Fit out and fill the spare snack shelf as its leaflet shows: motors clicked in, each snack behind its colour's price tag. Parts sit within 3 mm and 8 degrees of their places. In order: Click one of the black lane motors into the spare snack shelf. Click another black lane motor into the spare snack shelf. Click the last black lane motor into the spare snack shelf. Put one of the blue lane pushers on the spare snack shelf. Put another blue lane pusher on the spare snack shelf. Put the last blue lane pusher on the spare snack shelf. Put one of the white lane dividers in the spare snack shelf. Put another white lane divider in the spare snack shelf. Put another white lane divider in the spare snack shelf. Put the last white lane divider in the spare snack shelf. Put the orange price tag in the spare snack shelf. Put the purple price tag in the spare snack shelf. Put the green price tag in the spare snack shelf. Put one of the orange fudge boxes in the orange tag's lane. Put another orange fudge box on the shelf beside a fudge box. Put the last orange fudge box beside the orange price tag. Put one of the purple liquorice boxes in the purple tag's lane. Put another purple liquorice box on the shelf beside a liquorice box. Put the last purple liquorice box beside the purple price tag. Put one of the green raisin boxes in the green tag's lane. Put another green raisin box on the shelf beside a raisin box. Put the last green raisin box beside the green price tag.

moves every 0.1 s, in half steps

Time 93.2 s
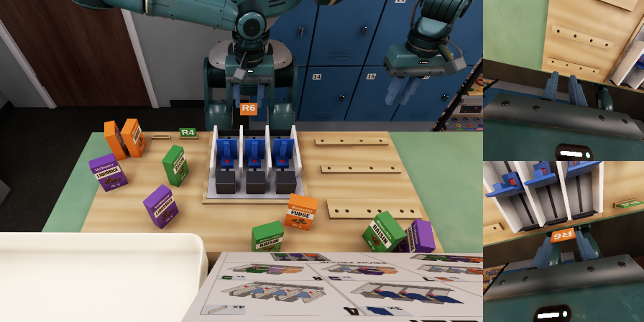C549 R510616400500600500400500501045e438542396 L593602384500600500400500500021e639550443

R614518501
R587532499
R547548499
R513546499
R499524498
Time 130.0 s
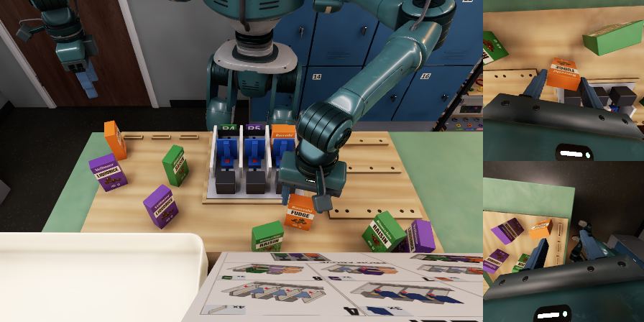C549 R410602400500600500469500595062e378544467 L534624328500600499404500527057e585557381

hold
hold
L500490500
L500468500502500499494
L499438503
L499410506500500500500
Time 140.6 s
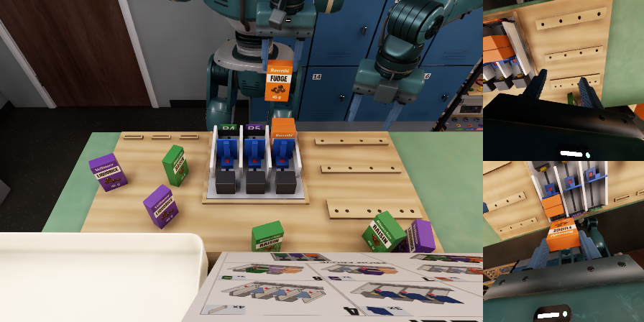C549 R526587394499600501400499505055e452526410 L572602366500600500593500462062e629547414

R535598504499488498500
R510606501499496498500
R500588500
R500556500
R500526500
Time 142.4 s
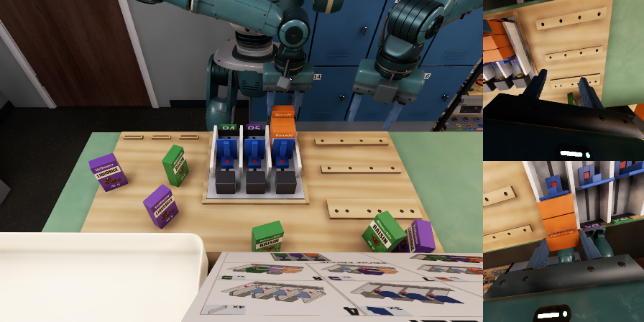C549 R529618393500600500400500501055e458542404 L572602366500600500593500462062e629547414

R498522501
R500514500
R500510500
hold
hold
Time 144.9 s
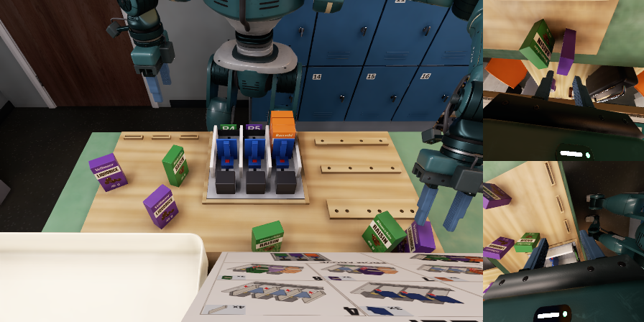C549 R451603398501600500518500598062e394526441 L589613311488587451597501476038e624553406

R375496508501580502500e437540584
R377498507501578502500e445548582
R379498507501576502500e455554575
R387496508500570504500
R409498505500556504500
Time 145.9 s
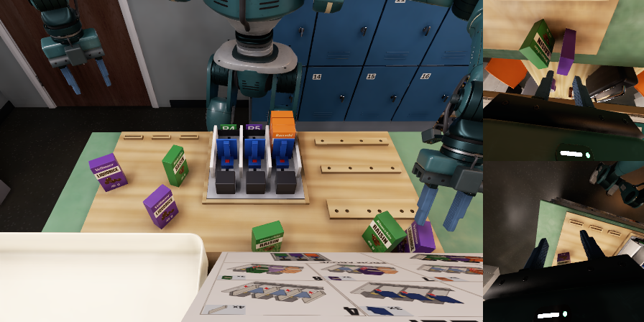C549 R410602400500600500588500547062e379541467 L589613311488587451597500476038e624552406

L500504500
L498520501499500498500
L498536501
L498544501
L500540500
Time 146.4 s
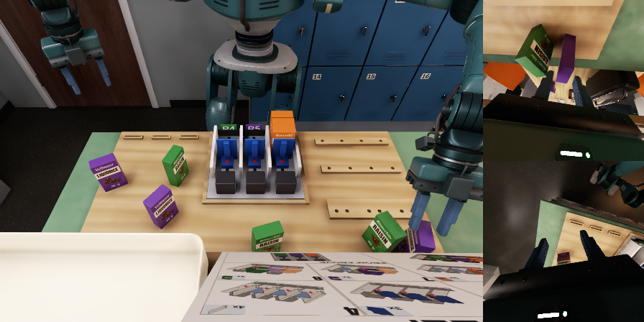C549 R410602400500600500588500547062e379541467 L589620311488586451597500476038e623554405

L501526502
hold
hold
hold
L500500500500500500483
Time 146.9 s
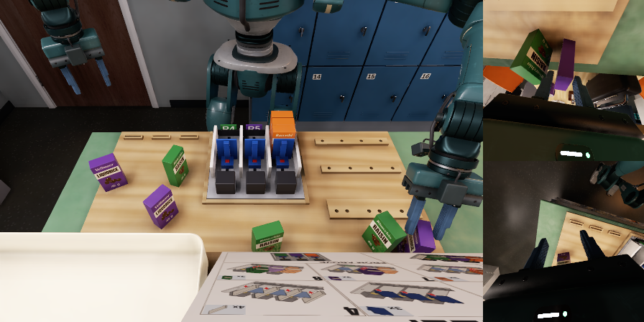C549 R410602400500600500588500547062e379541467 L589623311488586451597500476037e623555405

hold
hold
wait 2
L500500500500500500494
L500488500
L499464498
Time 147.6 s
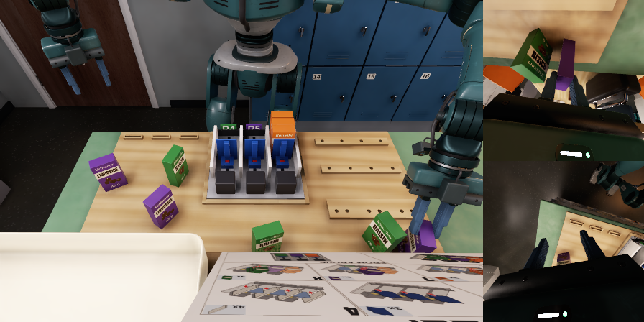C549 R410602400500600500588500547062e379541467 L589621311488586451597500476025e623555405

L497430499
L495400503
L491382508500504500500
L481380514500510500500
L459398533500520500500e508468516
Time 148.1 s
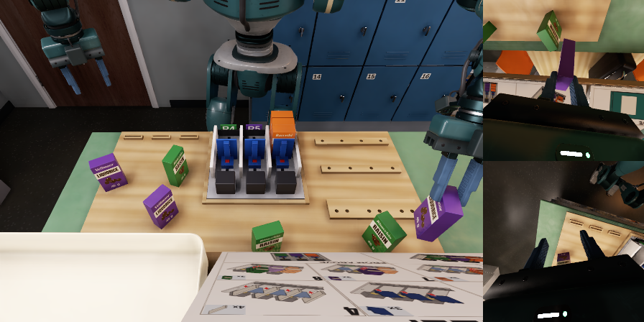C549 R410602400500600500588500547062e379541467 L585593314486586451596500471025e625549408

L430432558500534500500
L411464577500544500500
L402484585501548502500
L401494586503550501500
L398498590503550501500
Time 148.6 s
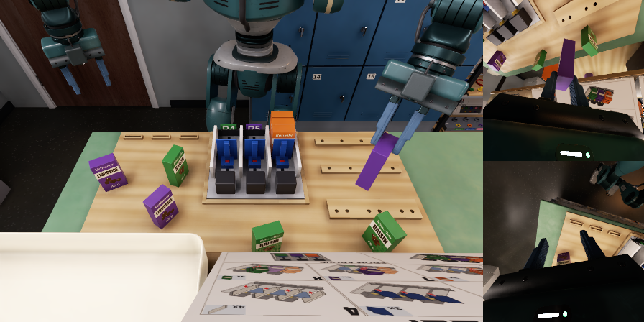C549 R410602400500600500588500547062e379541467 L564586333470586460579499438025e628547412

L400498589501550502500
L400496589501550502500e492490491
L401496591501550502500e485486484
L399496592500550500500e477486474
L401498591500550500500e471484469
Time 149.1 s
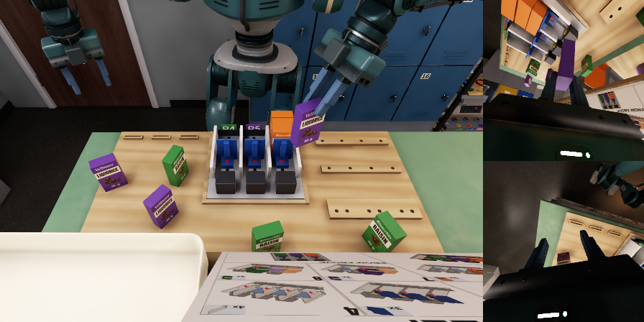C549 R410602400500600500588500547062e379541467 L534585360455587480538498408025e625544409

L403496590501550502500
L406502590501548502500
L413516583501544502500
L433546563501534502500
L463586535501520502500e476526473
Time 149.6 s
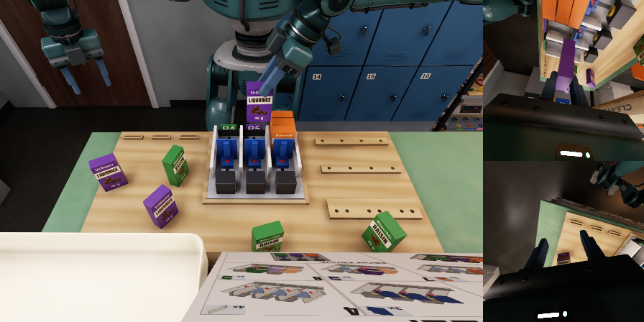C549 R410602400500600500588500547062e379541467 L513591380450587499501499400025e614542398

L488602515501508502500e490532485
L500584504
L501554502
L500524500
hold
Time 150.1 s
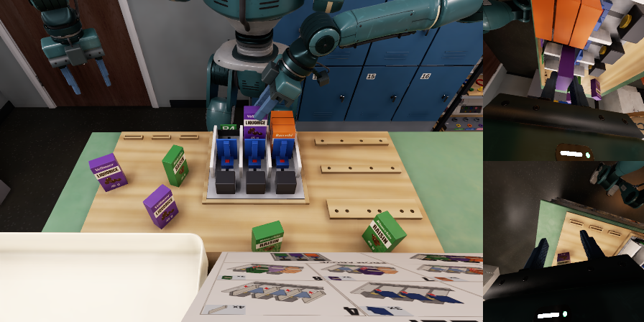C549 R410602400500600500588500547062e379541467 L512607381450586500499499400025e612549395

L502502499
L502500499
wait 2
L500516496
L499534491499500498500
L501544490
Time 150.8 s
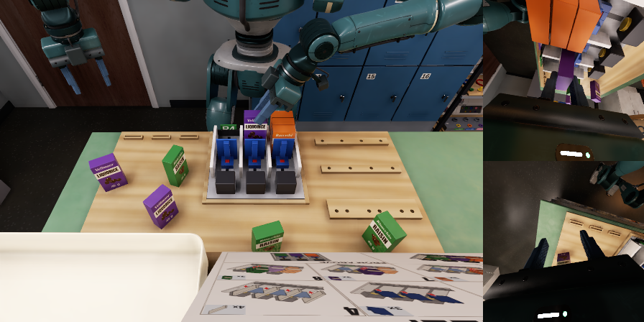C549 R410602400500600500588500547062e379541467 L512611380450587500499499400025e612550395

L501546490
L501538494
L501528497
L500518500
L500514500
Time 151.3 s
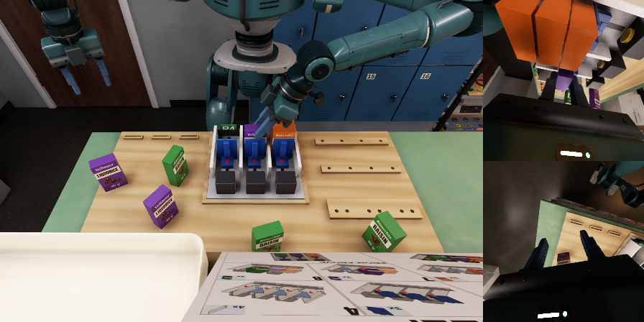C549 R410602400500600500588500547062e379541467 L512620378450587499499499400025e611554394

hold
hold
L500504500500500500500
hold
L500500500
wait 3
R506504480500500500505 L500500500500500500510
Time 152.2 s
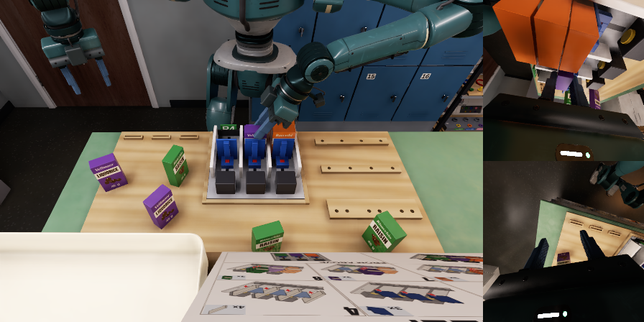C549 R410602400500600500588500547062e379541467 L512620378450587499499499400025e611555394

R512508455 L500502500500500500509
R520514426
R526518403497502499500 L500496500
R529522392 L500478500
R529522389e553496400 L503456498
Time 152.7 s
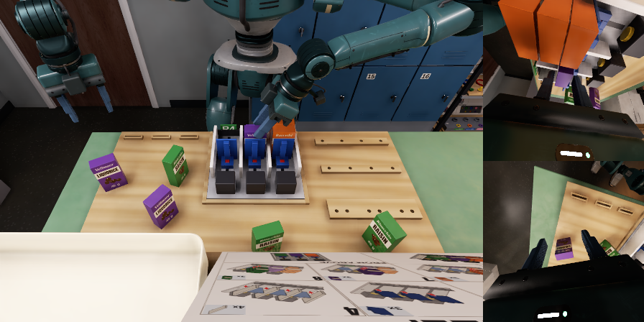C549 R415605379500600500589500546067e386537447 L512619378450587499499499400034e611554394

R529524392e561502402 L516432495501498497500
R528528398 L534416490502494492500
R520536423 L568434483501490483500
R513538454 L598464479502486473500
R505524478 L614486475502482470500e541486543
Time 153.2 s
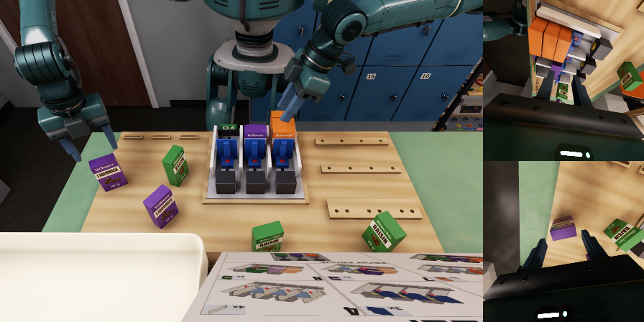C549 R422614356500600500589500546067e400542426 L529602374464593496508499400034e619547401

R500508493 L618496473504482469500e537490540
L621502474506482468500e532498536
L621502474507482470500e529502534
L619500475507482470500
L611500477508482471500
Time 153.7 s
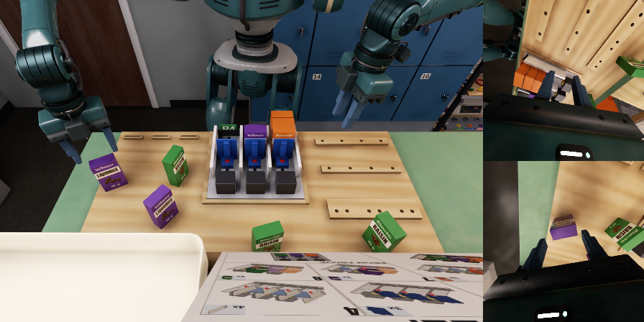C549 R422615356500600500589500546067e401542425 L561601368490599497525500403034e627546411

L586500483507486477500
R500502500 L559502489504490483500
L532502494
hold
L502500499501500497500
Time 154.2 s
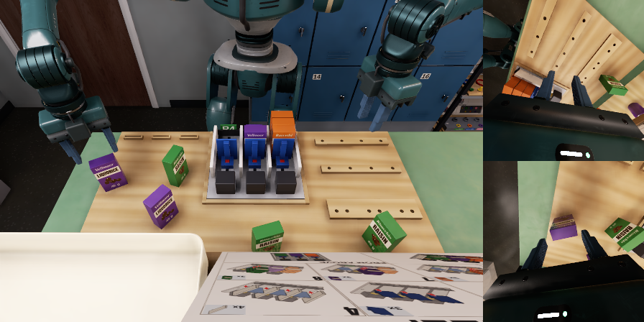C549 R422615356500600500589500546067e401542425 L572602366499600499531500405034e630547414

hold
hold
R501516502499500498500
R501534502
R499544503
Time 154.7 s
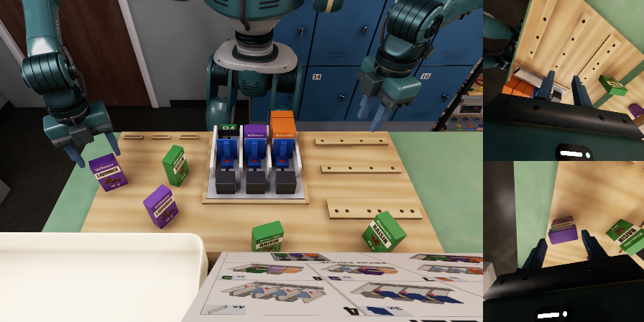C549 R422620356501600499589500546067e400544425 L572601366500600500531500405034e629547414

R501540502
R501524502
hold
hold
R500500500500500500484
hold
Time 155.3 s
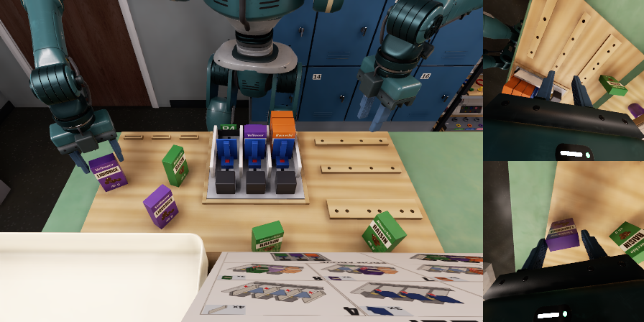C549 R422624356501600499589500546062e400546425 L572602366500600500531500405034e629547414

hold
hold
R500496500
R500476500
R503452501500496500494
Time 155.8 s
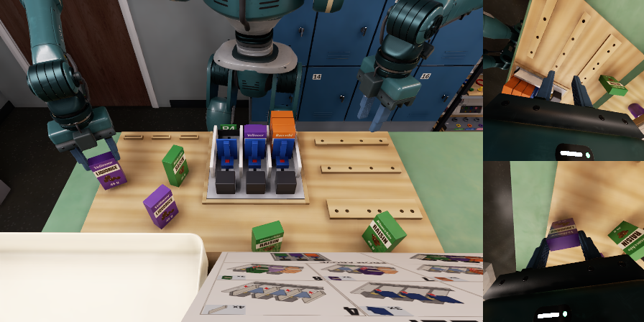C549 R422621356501600499589500546055e400546425 L572602366500600500531500405034e629547414

R517424504500486500500
R532410510500472500500
R554414518500454500500
R571430526502440499500e511464503
R579442528502434499500e516466499
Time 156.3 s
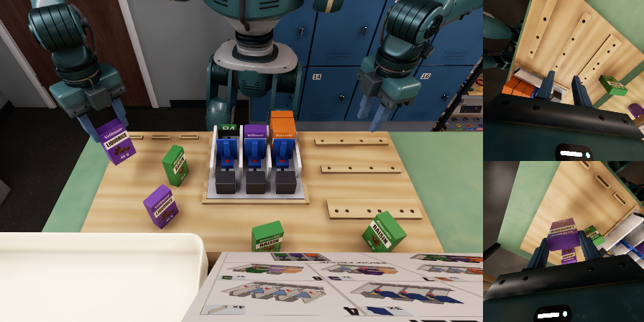C549 R435600361501600499564500577055e401536427 L572602366500600500531500405034e629547414

R581446527502432499500
R585448529502428499500
R585454529500428500500
R587466530500426500500
R589478532502424499500
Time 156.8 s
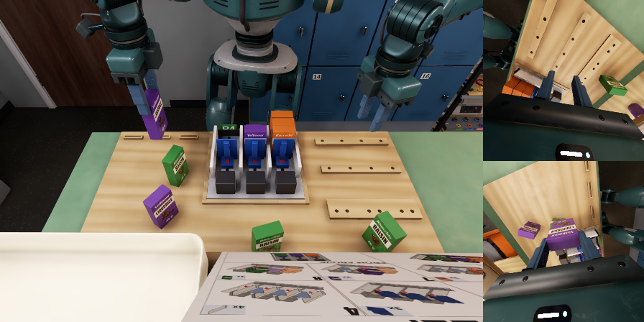C549 R458588369501600500501500600055e407530425 L572601366500600500531500405034e629547414

R591486532502424499500e536490478
R590492531500424500500e539490475
R590494531500422500500e542496473
R591496532502422499500e546500471
R591494532502422499500e551500472
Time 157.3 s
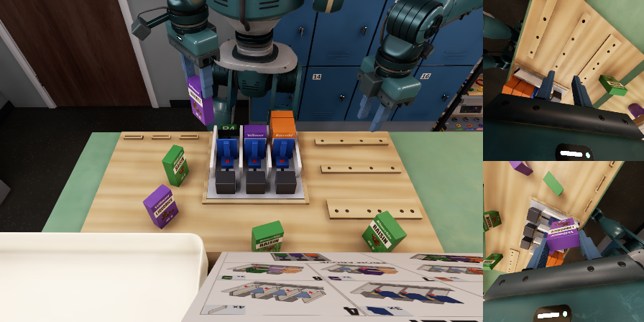C549 R483586378500600501433499575055e418528418 L572601366500600500531500405034e629547414

R590494531499424498500
R591496532499422498500
R590500533500424500500
R585514529500428500500
R573534525499438498500
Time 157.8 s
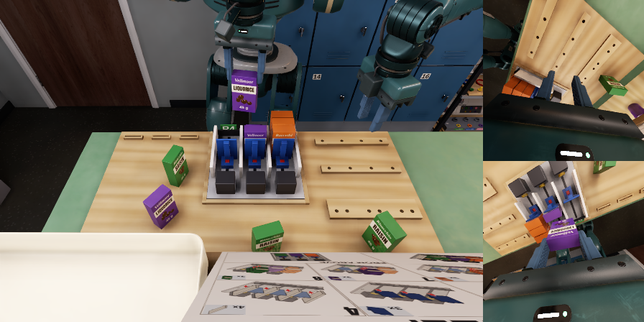C549 R506588386499600500401499514055e435530410 L572602366500600500531500405034e629547414

R545568514501462497500
R520596509502482499500e515542483
R505592504
R501566502
R500534500
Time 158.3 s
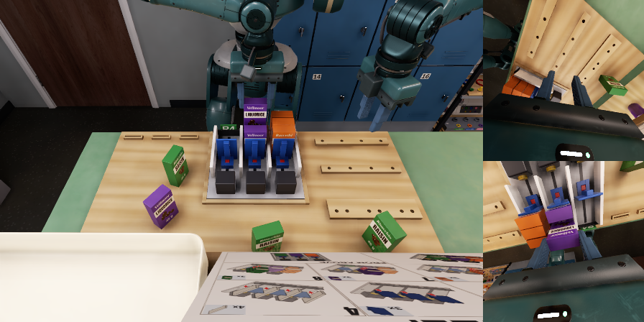C549 R511608388500600501400500501055e440540406 L572602366500600500531500405034e629547414

R500512500
hold
hold
hold
R499514498497500499500
R500530496
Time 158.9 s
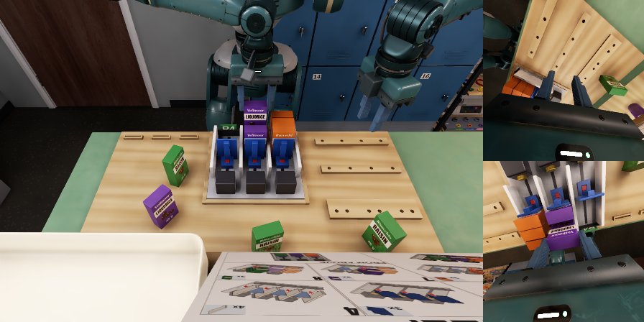C549 R511609388500600500400500501055e440541406 L572602366500600500531500405034e629547414

R498542494
R500546493499500498500
R501538494
R501528497
R499518498
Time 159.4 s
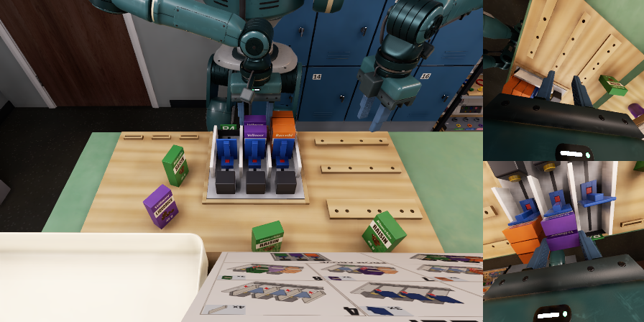C549 R511620386501600499400501501055e440547405 L572602366500600500531500405034e629547414

R500512500
R500506500
hold
hold
R500500500
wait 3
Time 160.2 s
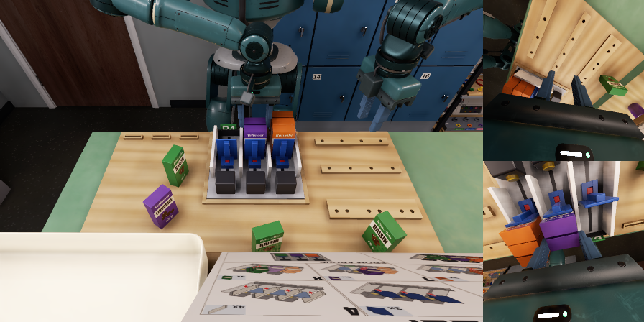C549 R511621386501600499400501501055e440548405 L572602366500600500531500405034e629547414

R500500500500500500510
R500502500500500500507
hold
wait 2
R500498500
R499488498
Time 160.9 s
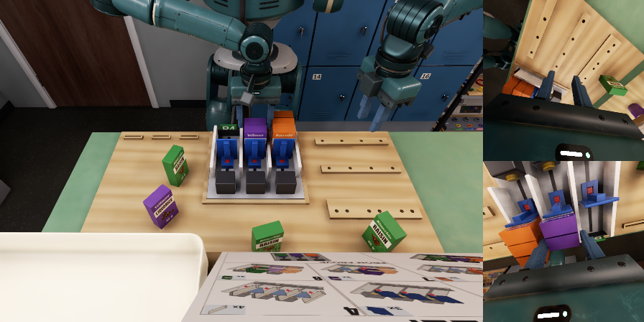C549 R511621386501600499400501501062e440548405 L572602366500600500531500405034e629547414

R499466498
R492448491503510501500
R474440474504532500500
R455450455506554498500
R439474441509570499500
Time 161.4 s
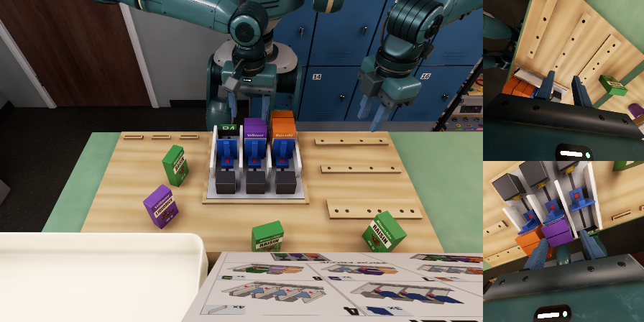C549 R505609381501600501403501523062e436542406 L572602366500600500531500405034e629547414

R432494434511578498500
R433504431508582495500
R433504431507582493500
R433502431507582493500e472508508
R434502428505582492500e476504508
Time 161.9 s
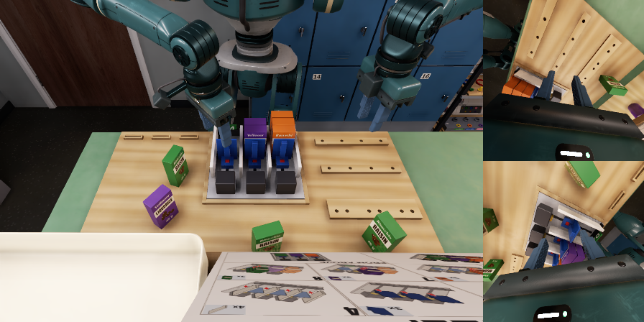C549 R487608362510599507446500584062e427545409 L572601366500600500531500405034e629547414

R434502426504582491500
R434502428501580490500
R434502428499580491500
R433504427499582491500
R434506426496580490500
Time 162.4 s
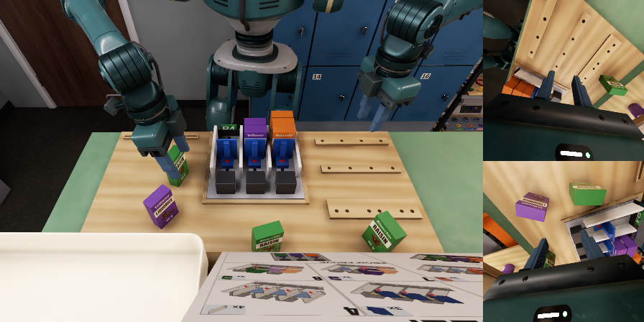C549 R469609342521598496520500598062e422548410 L572601366500600500531500405034e629547414

R440512434496570493500
R456524452497552495500
R475530471498530497500
R490520488497514499500
hold
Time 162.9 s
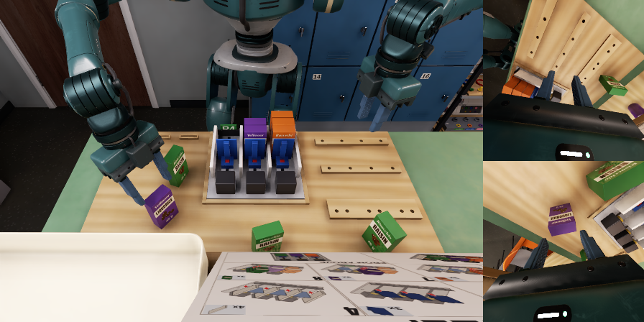C549 R459614331522596485558500581062e422552409 L572602366500600500531500405034e629547414

hold
hold
hold
R500520500500500500505
R500538500
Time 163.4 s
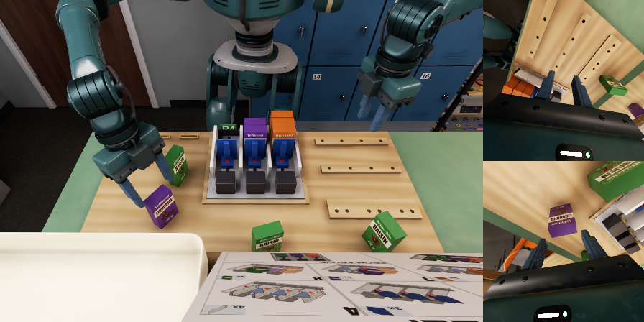C549 R459617331521596484558500581067e422553410 L572601366500600500531500405034e629547414

R501546502
R500540500
R500524500
hold
R500500500
hold
R500500500499500498484
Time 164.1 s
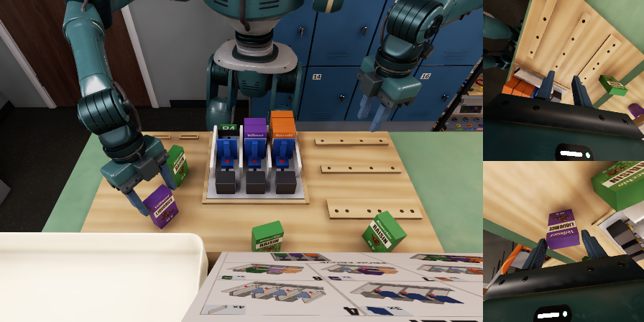C549 R459623331521596484558500581067e423557409 L572602366500600500531500405034e629547414

hold
hold
hold
R500496500
R500476500
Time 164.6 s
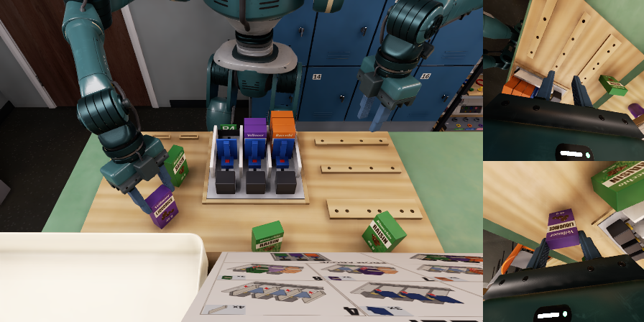C549 R459623331522596484558500581055e422557409 L572602366500600500531500405034e629547414

R501452502500500500494
R507422507500494500500e497452502
R516402518501482502500
R533406538501462502500
R551428558502444499500
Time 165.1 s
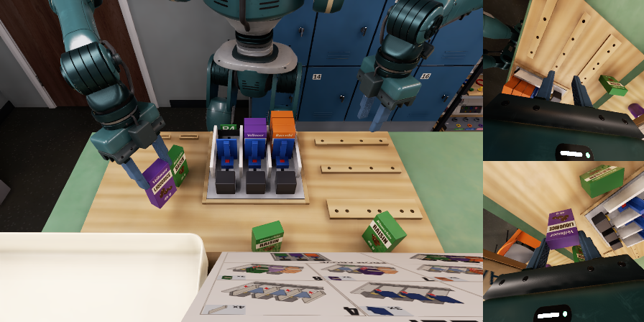C549 R463603336523596487546501589055e421546411 L572602366500600500531500405034e629547414

R561444570502432499500
R561452575502426499500
R562456577502424499500
R562458577502426499500
R564460575502426499500
